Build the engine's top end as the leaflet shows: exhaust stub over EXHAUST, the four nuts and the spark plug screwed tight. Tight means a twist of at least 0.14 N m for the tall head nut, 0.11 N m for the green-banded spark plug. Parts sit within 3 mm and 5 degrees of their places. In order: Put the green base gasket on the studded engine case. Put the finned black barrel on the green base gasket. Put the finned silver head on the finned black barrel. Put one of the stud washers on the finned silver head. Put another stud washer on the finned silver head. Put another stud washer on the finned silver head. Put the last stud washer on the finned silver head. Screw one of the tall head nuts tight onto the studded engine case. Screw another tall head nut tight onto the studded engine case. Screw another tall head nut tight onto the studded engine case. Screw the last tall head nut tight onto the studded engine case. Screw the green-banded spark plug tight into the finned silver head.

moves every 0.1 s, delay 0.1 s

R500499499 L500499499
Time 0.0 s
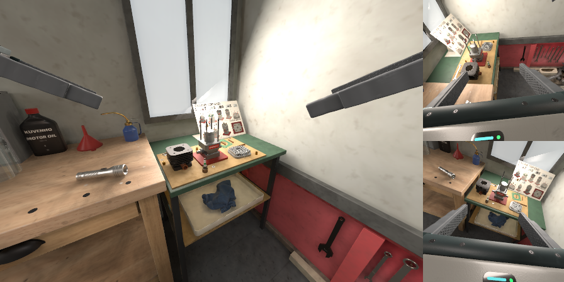C523 R552507319451552570576487564128e649527283 L436507329564552556565501424128e347542278 E493523

R500498499 L500498499
R500495499e500496501 L500495499e500496501
R500490498e500491500 L500490499e500491500
R500484498e500484500 L500484499e500485500
R500478498e500479500 L500478498e500480500
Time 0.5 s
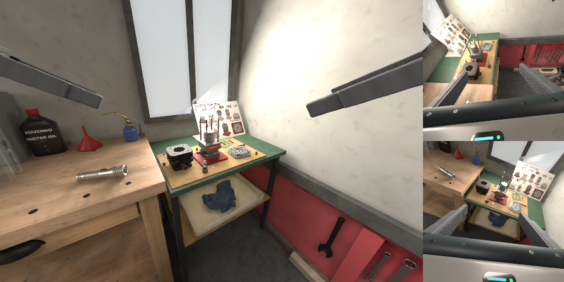C523 R552507319451552570576487564128e649527282 L436507329564552556565501424128e347541278 E493523

R500472499e499474501 L500472498e501475501
R500468499e497471503 L500467499e502471503
R500467499e498471503 L500467499e502470503
R500469499e499471502 L500469499e501471502
